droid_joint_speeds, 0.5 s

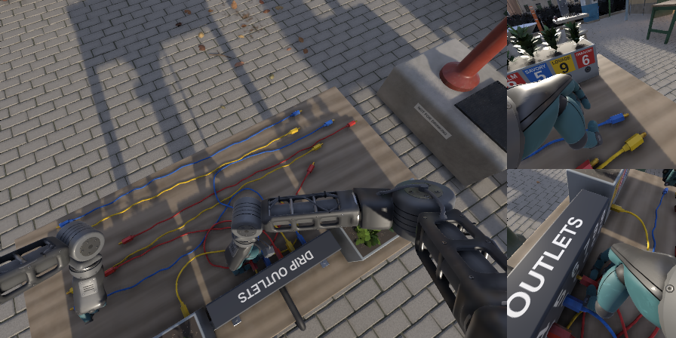R joints 48 25 -93 101 72 -73 -26, 250 -16 29, -20 -43 -88, -34 87 -35, 3, tips 18 35 106, 21 60 108, 7 45 62, -10 43 56. L joints 69 67 -117 105 86 -88 -122, 245 432 48, -7 39 -92, 99 16 -1, 14, tips 17 -26 106, 17 -68 108, 6 -43 74, -10 -40 66. Torso joints 453. Base. Camera 218 -11 793, 39 -8 -92, -19 -98 0

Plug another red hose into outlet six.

[0.00, 0.02, 0.00, 0.02, -0.01, 0.01, 0.03, 1.00, 0.003, 0.026, -0.019, 0.004, -0.019, -0.017, 0.000, 0.000, 0.000, 0.000, 0.000, 0.000, 0.00, 0.00, 0.00, 0.00, 0.00, 0.00, 0.00, 0.85, 0.000, 0.000, 0.000, 0.000, 0.000, 0.000, 0.000, 0.000, 0.000, 0.000, 0.000, 0.000, 0.000, 0.000, 0.000, 0.000]
